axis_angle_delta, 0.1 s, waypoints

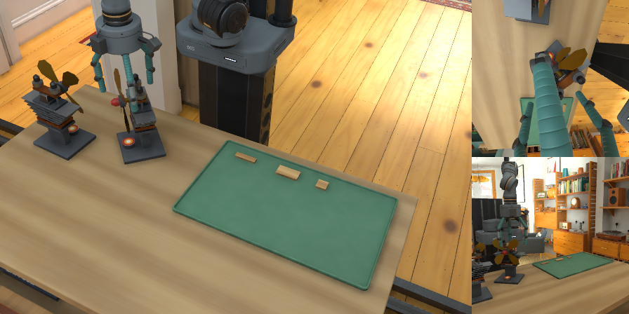R 454 -24 200, -1 0 -100, -69 -73 0, 122. Base. Camera 1232 650 899, -67 -32 -67, -46 89 3

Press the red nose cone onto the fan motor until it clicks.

position: 0.2 0.0 -0.8; rotation: -0.39 -0.79 0.47 0.1
base: 0.0 0.1 0.0
